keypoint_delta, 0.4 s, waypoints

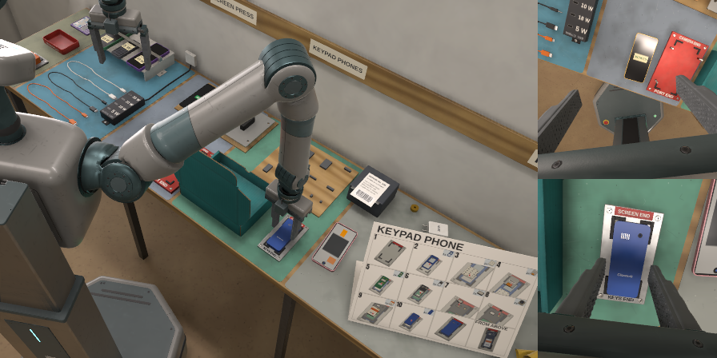R 107 1224 811, 0 100 0, 79 0 -62, 58. L -377 931 1188, 0 100 0, 99 0 -16, 128. Base. Camera 1279, 4 77 63, 100 -5 0

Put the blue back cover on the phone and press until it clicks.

R484431480499501500499501500 L499500499500499501500500501 B500500500
